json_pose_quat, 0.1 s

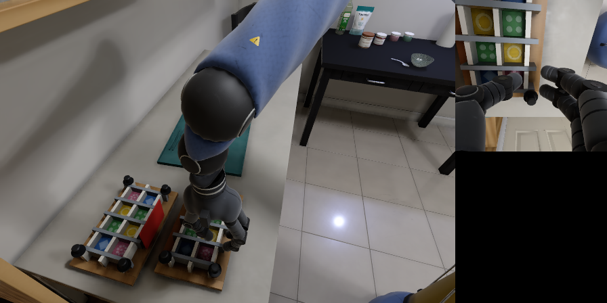R 394 -802 102, -3 9 -100, -39 92 9, 25, tips 0 -25 177, 15 23 178, -15 23 178. Base. Camera 598 -643 623, -58 -41 -70, -60 80 3
{"arm": {"position": [0.394, -0.802, 0.102], "rotation": [0.005, 0.199, -0.979, -0.047], "gripper": 0.025, "thumb": [0.000, -0.025, 0.177], "index": [0.015, 0.023, 0.178], "middle": [-0.015, 0.023, 0.178]}, "base": [0.000, 0.000, 0.000]}

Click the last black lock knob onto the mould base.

{"arm": {"position": [0.349, -0.827, 0.100], "rotation": [0.005, 0.199, -0.979, -0.048], "gripper": 0.026, "index": [0.015, 0.022, 0.178]}}
